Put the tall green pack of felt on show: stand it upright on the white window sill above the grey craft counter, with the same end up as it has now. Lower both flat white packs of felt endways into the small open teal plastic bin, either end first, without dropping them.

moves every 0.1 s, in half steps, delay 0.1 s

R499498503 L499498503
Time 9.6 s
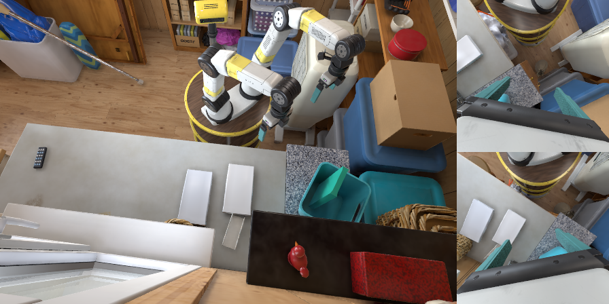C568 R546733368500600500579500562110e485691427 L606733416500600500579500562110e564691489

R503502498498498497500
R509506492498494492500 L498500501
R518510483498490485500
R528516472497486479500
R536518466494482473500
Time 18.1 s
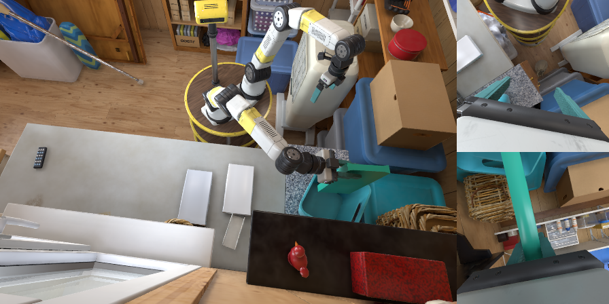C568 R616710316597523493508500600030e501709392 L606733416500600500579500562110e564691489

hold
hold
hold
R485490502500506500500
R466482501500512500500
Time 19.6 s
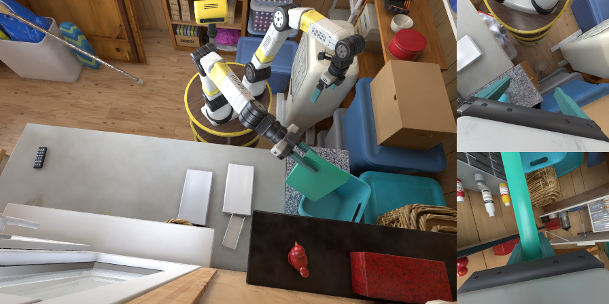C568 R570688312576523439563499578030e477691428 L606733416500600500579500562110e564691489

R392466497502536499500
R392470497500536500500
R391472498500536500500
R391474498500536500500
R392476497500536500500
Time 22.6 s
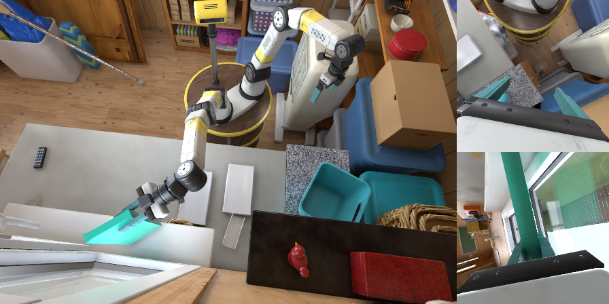C568 R414698267417528453549500413030e472718380 L606733416500600500579500562110e564691489

R494516501
R499514503500500500500
hold
R499512503
hold
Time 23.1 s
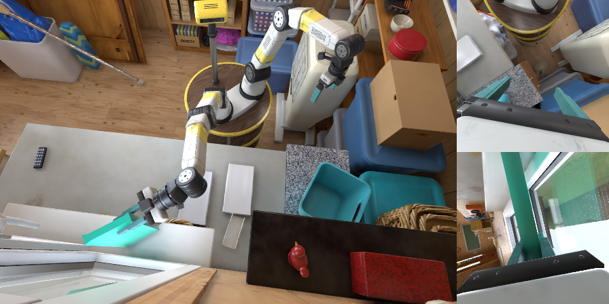C568 R413700266415525454547500412030e472721377 L606733416500600500579500562110e564691489

hold
R497508502502500496540
R497504502502500496540
R499504503502500496540
R500504504502500496540
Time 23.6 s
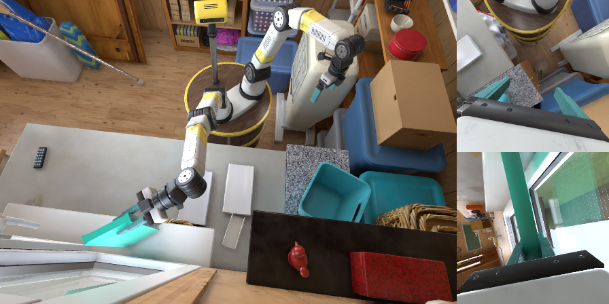C568 R413700266415526455547500412030e473722376 L606733416500600500579500562110e564691489

R501504506501500497540
R500500507500500500521
R500498507
hold
hold
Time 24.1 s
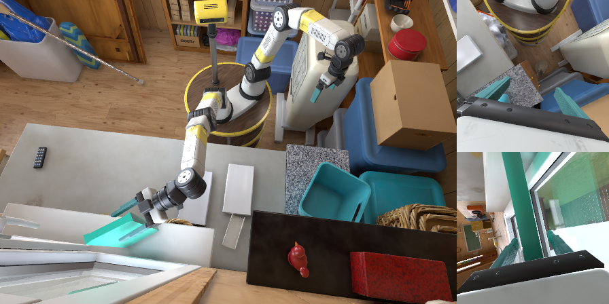C568 R413701266415527455547500412072e473722376 L606733416500600500579500562110e564691489

hold
hold
hold
R503496505
hold
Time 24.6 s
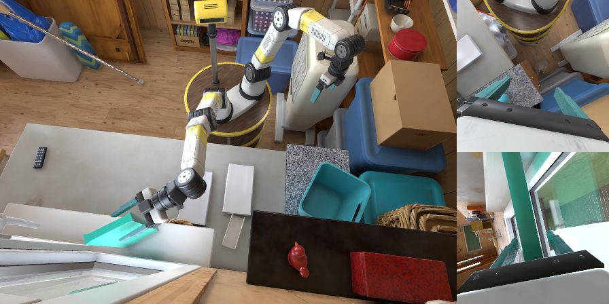C568 R413701266415527455547500412072e473722376 L606733416500600500579500562110e564691489

hold
hold
R515494514 L488508495498502504462
R532488523 L474520483496502509500
R555478535 L457534469495504515500
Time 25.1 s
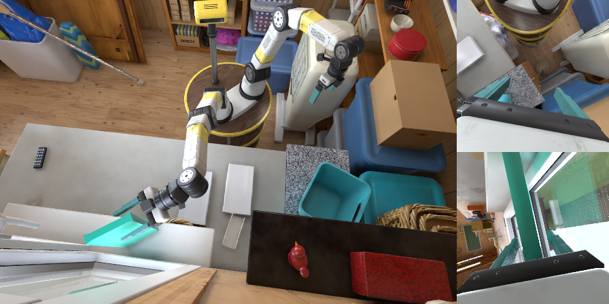C568 R415700267415527455547500412072e473721377 L604734414498600499579502561110e564691489

R573476543 L443546457493506520500
R583472549e519460542 L432554449492506523500
R579472554 L425556446492506526500
R553478557501500497500 L424556444492508526500
R521486562499498498500 L424556444491508524500
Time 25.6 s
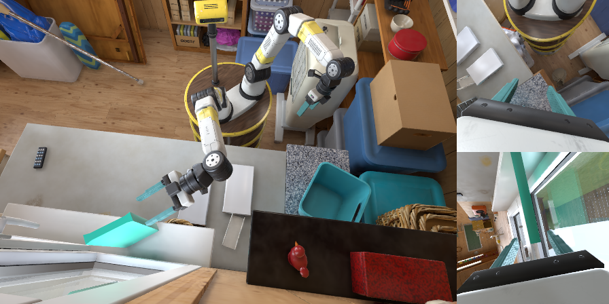C568 R435694279415527455547500412072e477709390 L587748401478597494580521556072e565691485

R477498564 L423556445491508524500
R440506569 L423554445491508524500
R423512567501498497500 L423554442490506522500
R416512567 L425554441490506522500
R411510567 L426554443490506519500
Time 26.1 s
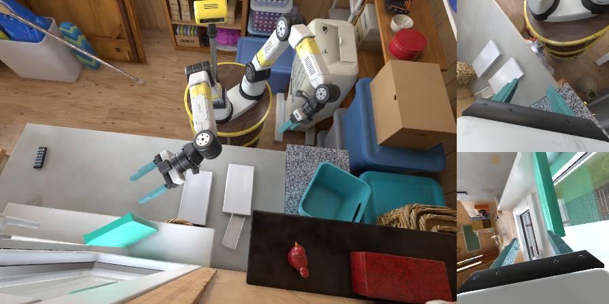C568 R423695296416527453549499413072e471696412 L566763384457590490577542548072e567693476

R411510562 L426554443491506517500
R408508562500502500500 L425554441492506514500
R407508560 L427552440491506512500
R407506558501502502500 L426552443490506510500
R407504558 L428552442491506508500
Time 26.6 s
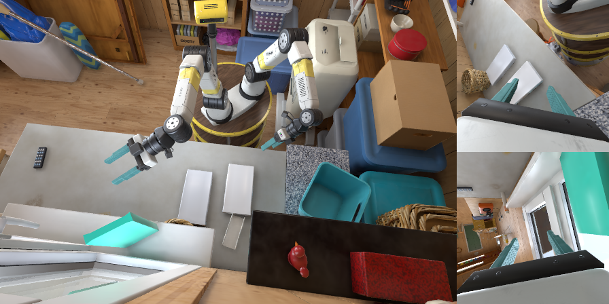C568 R398698312415526454548500412072e468691429 L546778368444582487573556540072e569698462

R407504558500502500500 L428552442491506505500
R407504560500504500500 L430552441492506502500
R408504562 L429552439492506502500
R410504561 L430552439491504500500
R417502561 L430552439491504496500
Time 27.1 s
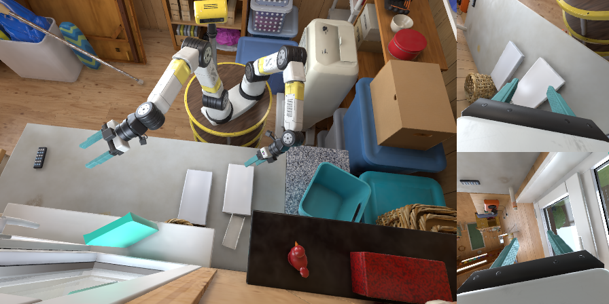C568 R372700327414526456546501411072e467690437 L526793351440579486573561532072e568707445

R425502559501498497500 L431550440492504493500
R443502546 L435548443492504493500
R463500533 L441544449493502495500
R485500518 L456532459494502494500
R496498509 L471520473
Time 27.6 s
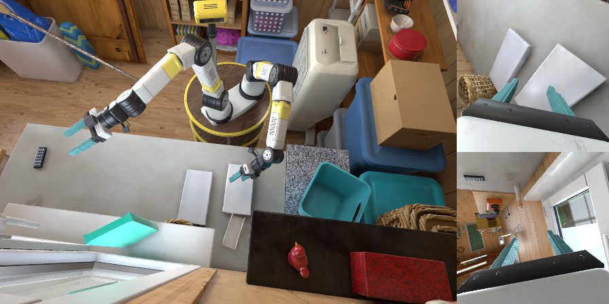C568 R356701338415527455547500412072e467690440 L508807335444581483577559526072e560718429

L486508487
L496502498497500499500
hold
hold
hold
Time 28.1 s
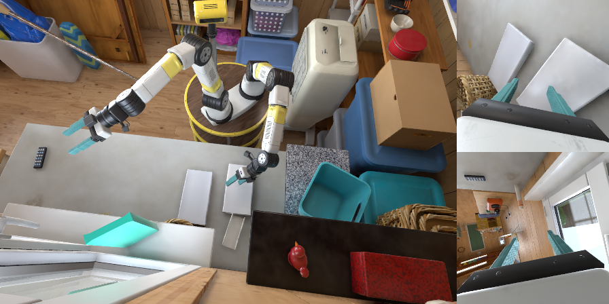C568 R356700339415527455547500412072e467690440 L506809332445582482578558525072e556721426

hold
L503496505
R501500502
L500496504
hold
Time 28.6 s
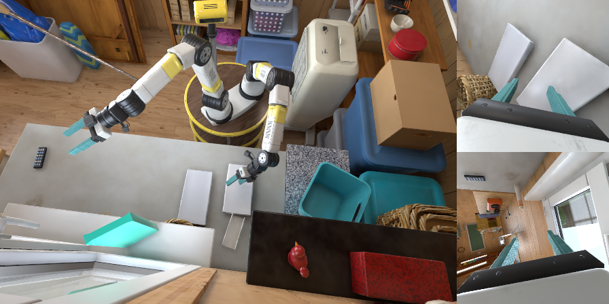C568 R356701338415527455547500412072e467690440 L506809333445582482578558525072e557720426

hold
hold
L502508503
L499520503
L499530503
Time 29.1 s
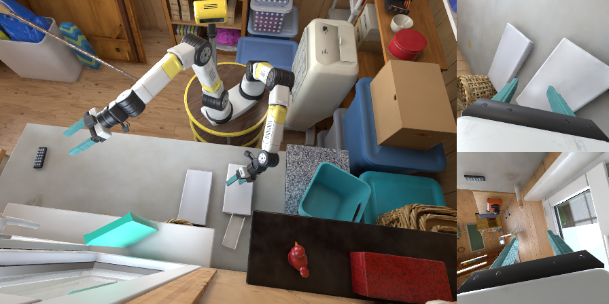C568 R356701338415527455547500412072e467690440 L506810333445582482578558525072e557720426

L499532503
L499526503
L500514504
L501506518
L503506537
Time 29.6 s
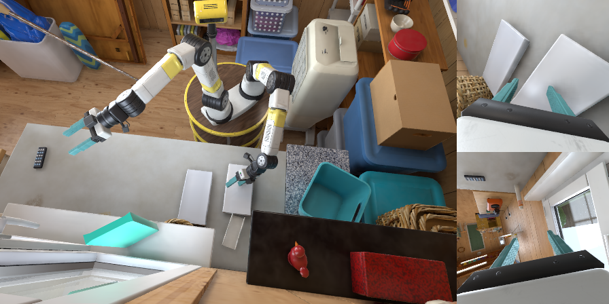C568 R356701338415527455547500412072e467690440 L506816333445581482578558525071e557723424

L507506561
L508506583e516460544
L509506596e516456553
L508506603e520458555
L509506605e521460557
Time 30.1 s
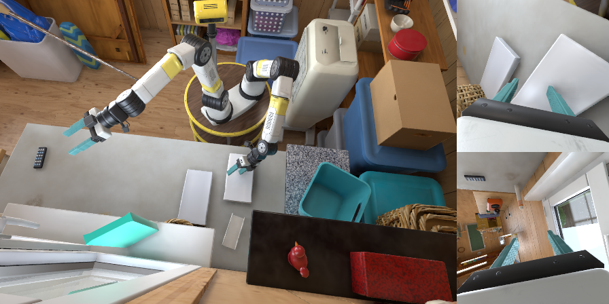C568 R356701338415527455547500412072e467690440 L507816352445582481578558525071e561713434

L508508603
L508508599
L509508592
L505508573
L503506554
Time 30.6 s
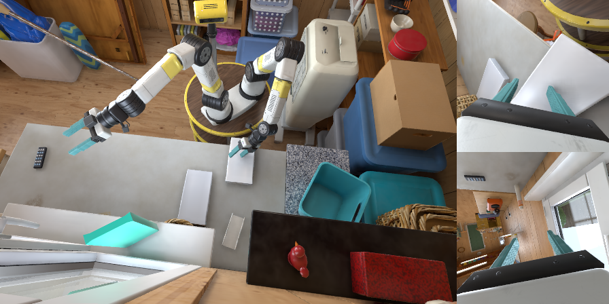C568 R356701338415527455547500412072e467690440 L509816376445582481578558524071e565703451

L502498531
L507488517500500504500
L521474516497500511500
L534466524497500518500
L551466533493500525500
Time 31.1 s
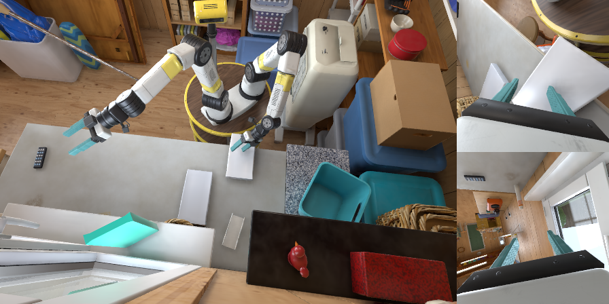C568 R356701338415527455547500412072e467690440 L513812383441578481575562524072e568700458

L562472540490502531500
L567480545490502535500
L565486546489502536500
L562494543489500536500
L556504542489500536500
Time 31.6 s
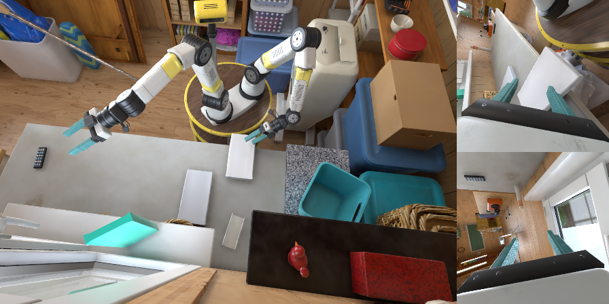C568 R356701338415527455547500412072e467690439 L530807393421555475553583517072e585702469

L552514539489502536500
L548524539490502535500
L540536537489502534500
L533546534489502534500e591602482
L524556530489500534500e587614478
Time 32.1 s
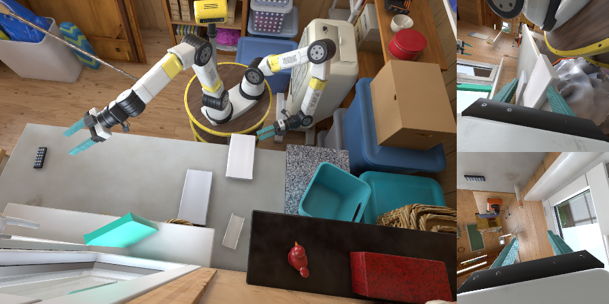C568 R356701338415527455547500412072e466690439 L543813403407523471522597507072e609720469

L516560528492500530500e577620481
L509550520494500522500
L505534513495502515500
L502518508
hold
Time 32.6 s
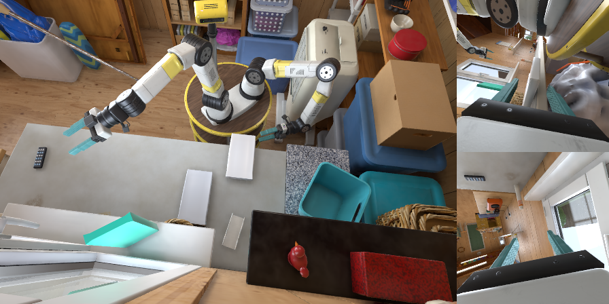C568 R356701338415527455547500412072e467690439 L546826408404500471500600500072e627747465

L498500501500500500500
hold
hold
L499498503
hold
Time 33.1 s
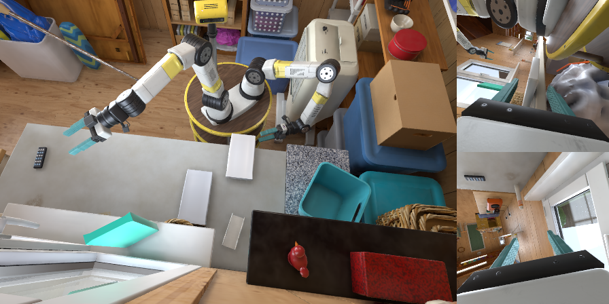C568 R356701338415527455547500412072e467690440 L546826408404500471500600500072e627748465

hold
L498500501
hold
hold
L499498503
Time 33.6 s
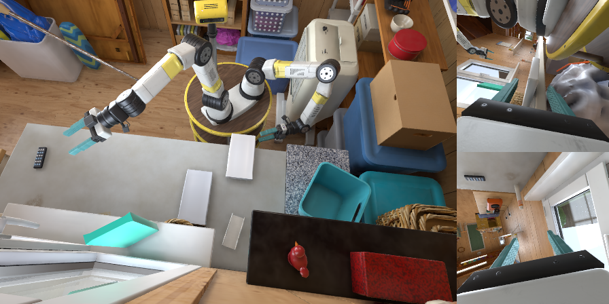C568 R356701338415527455547500412072e467690439 L546826408404500471500600500072e627748465

hold
L494498501
L485500497
L471500494
L456500488500498500500
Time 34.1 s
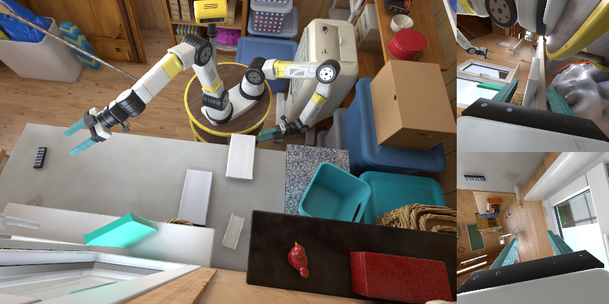C568 R356701338415527455547500412072e467690439 L544826407404500471500600500072e627749464

L445498485
L441498485
L446500487
L456500488
R499498503 L470498492
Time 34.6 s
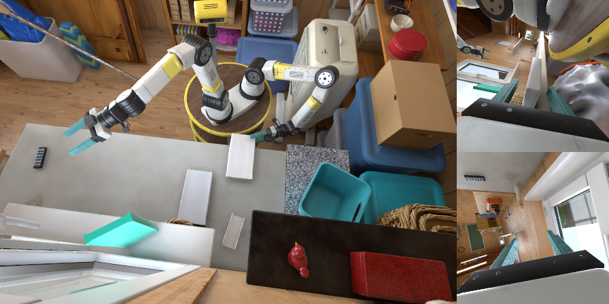C568 R356701338415527455547500412072e467690439 L530826403405500470500600500072e626752458

L480498498
L490500499
hold
hold
L499498503500500500460
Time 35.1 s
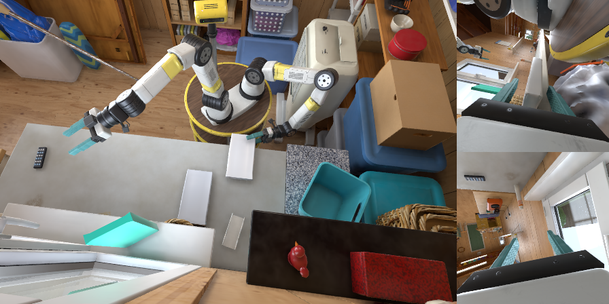C568 R356701338415527455547500412072e466690439 L526826402405500470500600500072e625753456

L499498503500500500460
L499498503500500500460
L501500502500500500460
L501500502500500500460
L499498503500500500468
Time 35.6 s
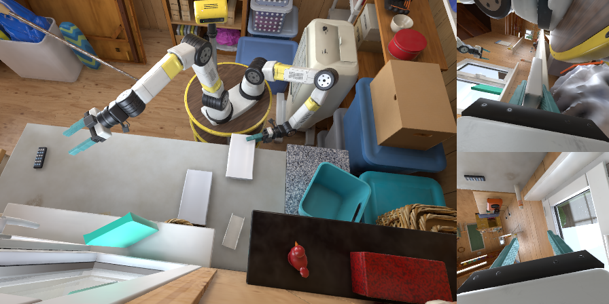C568 R356701338415527455547500412072e466690439 L526826402405500470500600500031e625753456

hold
hold
L499496503
L499484503
L501468502
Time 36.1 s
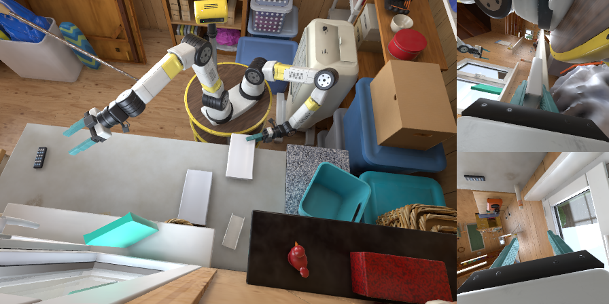C568 R356701338415527455547500412072e466690439 L526826402405500470500600501029e625753456

L501450502
L499440503
L499446503
L499460503
L499478503
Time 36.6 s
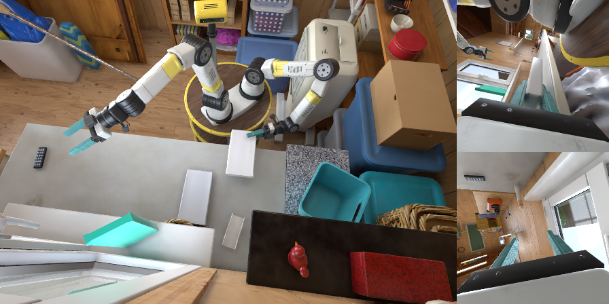C568 R356701338415527455547500412072e466690439 L526813402405501470500600501029e622741461

hold
hold
hold
L504482495502498503500e493490500
L508464491505496509500
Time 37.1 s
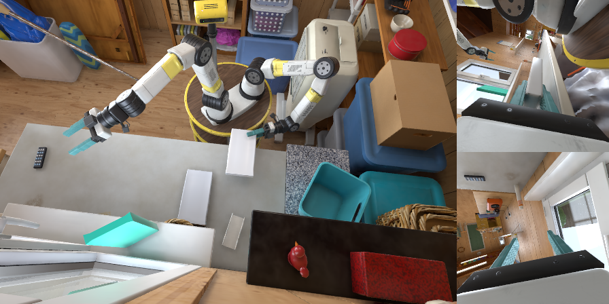C568 R356701338415527455547500412072e466690439 L526811402405500470499600501029e621739462

L513444483512494516500
L520424475517492522500
L524410470518490524500
L526404469519490526500
L531402469521488525500
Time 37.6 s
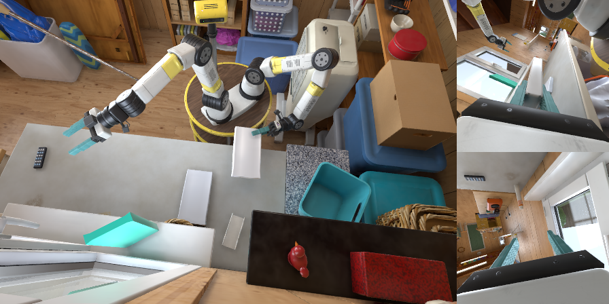C568 R356701338415527455547500412072e466690439 L532790394408488461480596517029e615727468

L530398467523488524500
L531398469525488523500
L534400467524488521500
L536402466523488519500
L537404465523486519500
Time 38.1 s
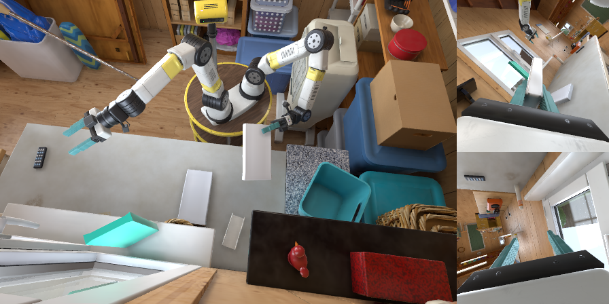C568 R356701338415527455547500412072e466690439 L540765385416483449462586535029e605713477

L539404464523484519500
L543406462523484517500
L547410462525484516500
L551414460525484516500
L556418457524482514500
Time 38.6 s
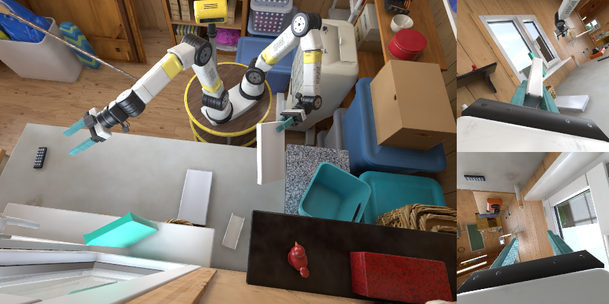C568 R356701338415527455547500412072e466690439 L552740374426485434444568547029e587699488

L559422455524480514500
L563430453524478514500
L566436451526478513500
L570444449526478513500
L575450446523476512500
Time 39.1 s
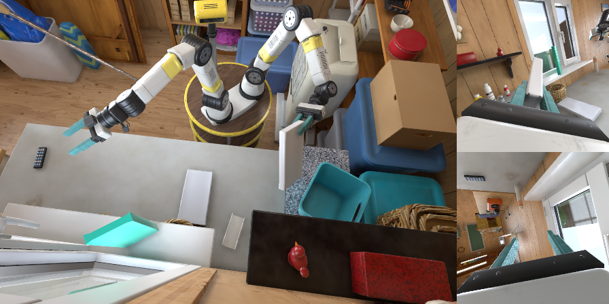C568 R356701338415527455547500412072e466690439 L569721360441497419428548551029e577694492

L578460444523476512500
L579466445525476511500
L583476443523474512500
L585482442523474512500
L588490440523474512500
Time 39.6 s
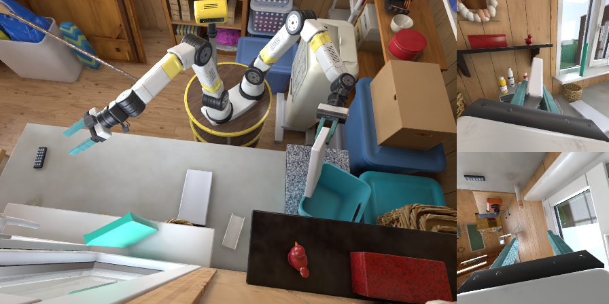C568 R356701338415527455547500412072e466690439 L590712344460512409413528542029e580696487

L589496438522474510500
L589502438520474511500
L590508439520472511500
L592516438520474511500
L589520438518474511500
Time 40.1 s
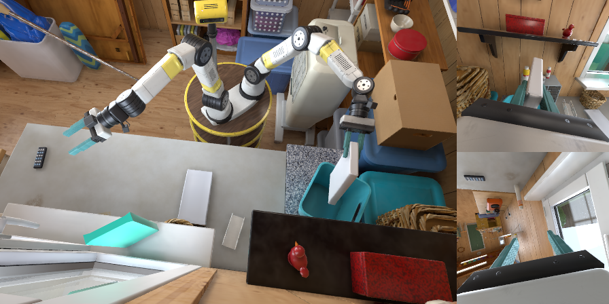C568 R356701338415527455547500412072e467690439 L615711327480529406403510524029e587703471

L579526445517478509500
L563526457514482508500
L541526472507486505500
L522522485504492502500
L511510499
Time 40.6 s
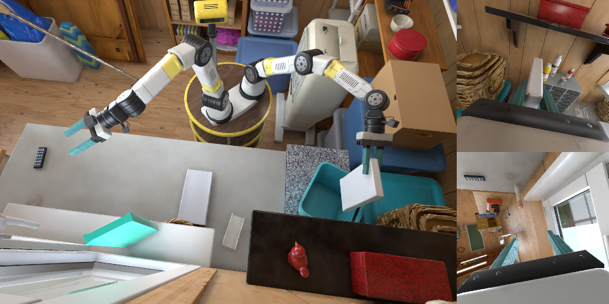C568 R356701338415527455547500412072e467690439 L631718315492539408400500508029e590715449

L504504502
hold
hold
L499514503
L500534500
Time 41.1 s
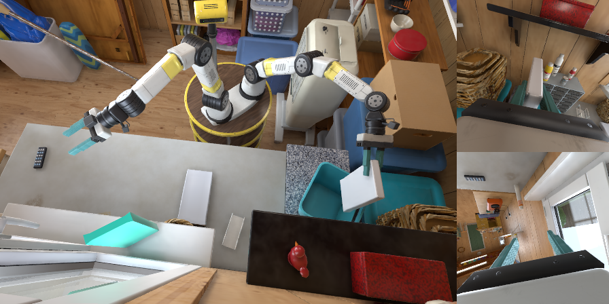C568 R356701338415527455547500412072e466690439 L632720314493540409400500508029e591717448

L501560497
L500580496
L501594497
L501600502
L499604503
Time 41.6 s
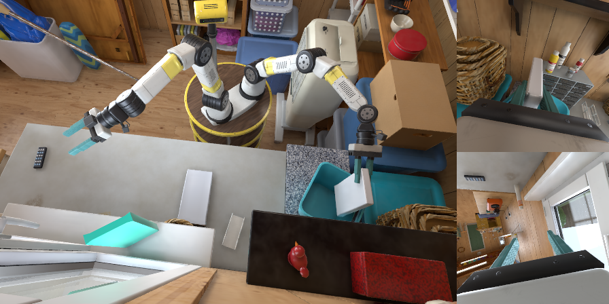C568 R356701338415527455547500412072e466690439 L633740312493540409400500508029e593716451

L499602503
L500592504
L500580504500500500500e535528505
L500558504e530524504
L500542504e521520500
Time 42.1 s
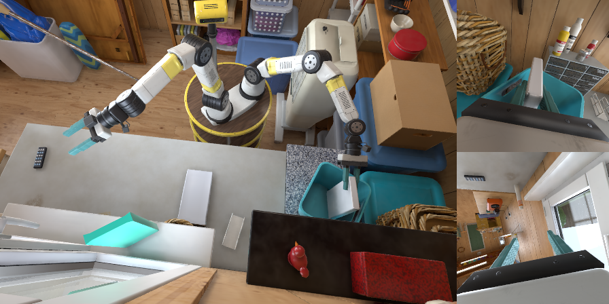C568 R356701338415527455547500412072e466690439 L633766312493540409400500507029e601720454

L499524503e512514498
L498514504e507510496
L500506504e503506498
Le502506496
hold
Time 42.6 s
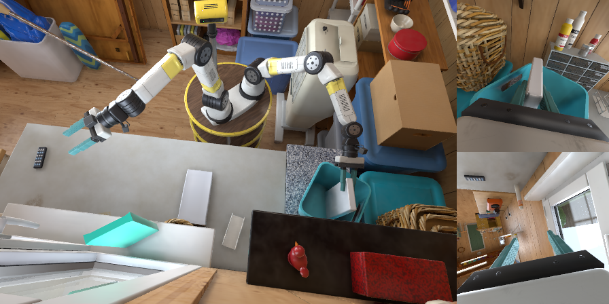C568 R356701338415527455547500412072e466690439 L632770312493540408400500508029e604723455

hold
L499502503500500500540
L499500503500500500540
L499498503500500500540
L500498504500500500536
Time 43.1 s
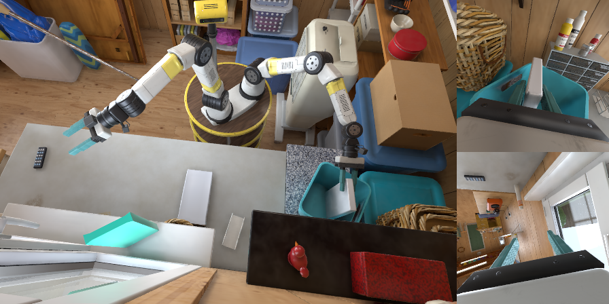C568 R356701338415527455547500412072e466690439 L632770312493540409400500508046e604723454

hold
hold
L501498502
hold
L499498503
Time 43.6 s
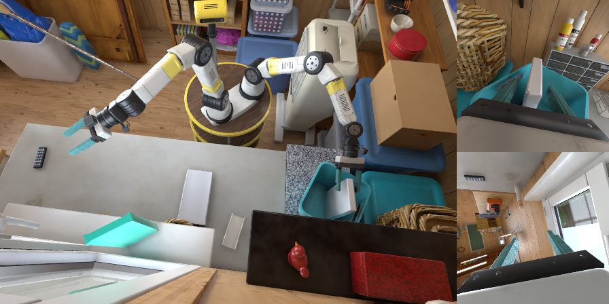C568 R356701338415527455547500412072e466690439 L633770312493540409400500508071e604723454

hold
hold
hold
hold
L501492518
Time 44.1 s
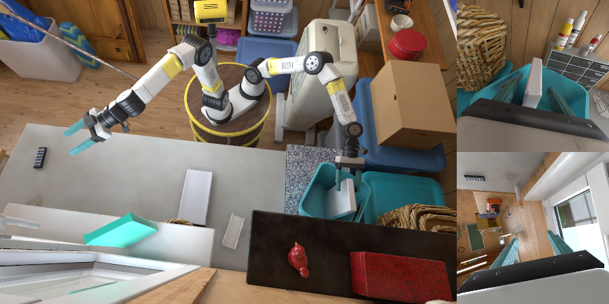C568 R356701338415527455547500412072e466690439 L633770312493540409400500508071e604723454

L502484536
L504472560
L503464577
L489464578498502497500
L471468565495504491500
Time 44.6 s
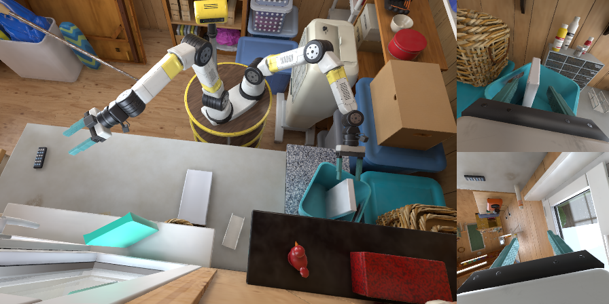C568 R356701338415527455547500412072e466690439 L633764326494540408400501507071e603716465

L444476543491508484500
L421484522488512479500e520502551
L404492505486514476500e542526541
L397496497487514473500e561548530
L393496494488516470500
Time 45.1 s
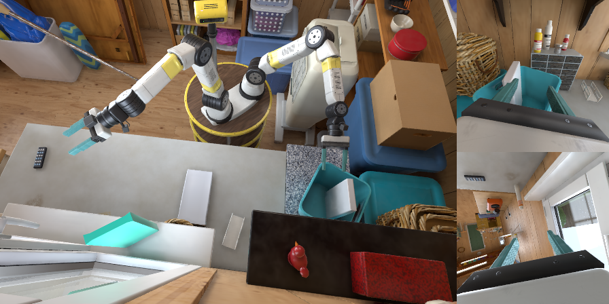C568 R356701338415527455547500412072e466690439 L613760333492532406403520515071e607713481

L393492494488516470500
L395492493488516470500
L397496492488516470500
L396500491489518469500
L396502491492518470500
